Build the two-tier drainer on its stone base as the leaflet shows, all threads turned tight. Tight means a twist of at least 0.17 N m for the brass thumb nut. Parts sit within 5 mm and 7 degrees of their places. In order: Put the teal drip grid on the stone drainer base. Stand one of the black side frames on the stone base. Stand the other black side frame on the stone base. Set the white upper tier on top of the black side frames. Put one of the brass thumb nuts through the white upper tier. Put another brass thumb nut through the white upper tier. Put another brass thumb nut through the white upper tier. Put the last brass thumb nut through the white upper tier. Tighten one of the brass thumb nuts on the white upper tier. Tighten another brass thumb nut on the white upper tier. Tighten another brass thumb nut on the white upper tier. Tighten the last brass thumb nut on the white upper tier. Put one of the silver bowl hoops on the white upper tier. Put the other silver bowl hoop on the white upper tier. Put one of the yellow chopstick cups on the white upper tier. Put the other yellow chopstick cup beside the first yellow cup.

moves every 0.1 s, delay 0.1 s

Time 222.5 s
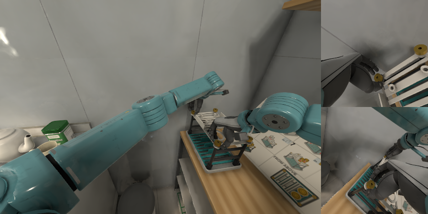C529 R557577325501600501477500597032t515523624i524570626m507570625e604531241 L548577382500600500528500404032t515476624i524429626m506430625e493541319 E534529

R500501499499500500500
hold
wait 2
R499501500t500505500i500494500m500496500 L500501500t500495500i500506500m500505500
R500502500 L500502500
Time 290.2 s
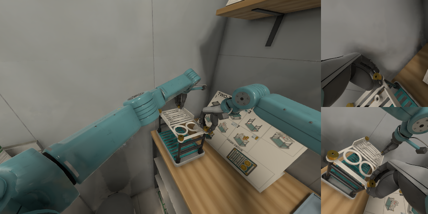C529 R553577345500600500466500594023t515528625i524565625m507566625e587539257 L531577399499600500528500404021t515471625i524436626m506434625e485540324 E534529

Rt500499500i500495500m500496500 Lt500499500i500502500m501500500
R500500500500501500500i500500499m500496501 Lt500492497i499504498m500503498
R500500500500503500500t500503499i500498499m500501500 L500501500500502500500t501485495i498507497m500506497
R500500500500510500500t501511498i499495499m500498499 L500500500500511500500t502480493i498509497m499509497
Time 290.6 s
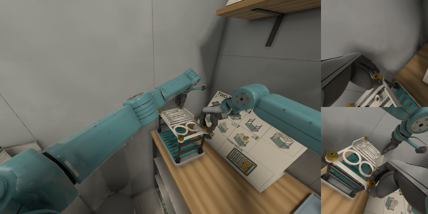C529 R553577345500600500468500595021t515527625i524563625m507563626e587539257 L531577399499600500527500404018t515469625i524438626m506435625e485540324 E534529

R500500500500520500500t502517496i499491498m499495497 L500500500500520500500t502482494m500508497
R500500500500531500500t502514496m499494497 L500500500500531499500t502482494i499510497m500508497e461511516
R500500500500540500500t502514496m500494497e491484503 L500500500500540499500t501482494
R500500500500544500500m500494498 L500500500500545500500
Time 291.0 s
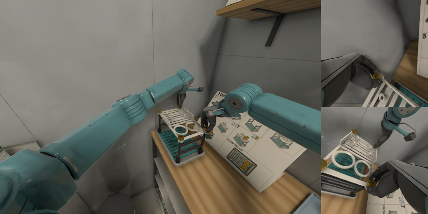C529 R553577345499600500502500600017t514531624i525563626m506563625e587537256 L531577398500600500493500400016t516468624i524438625m506436625e474544329 E534529

R500500500500545500500 L500500500500545500500
R500500501500545500500t503515496i498491497 L501500501500545500500
R500500500500542500500t503513496 L501499501500542499500
R500500500500527500500t504515496 L501499501500527499500
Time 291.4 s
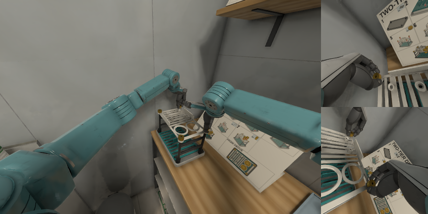C529 R553577345499600500562500579017t514530624i525562625m506563625e577533261 L531577399499600500433500425016t515469624i524439625m506437625e464546332 E534529

Rt504517495i498490497m500493497
Rt503514496i498492498m500495498
hold
hold
R500500500500500500500
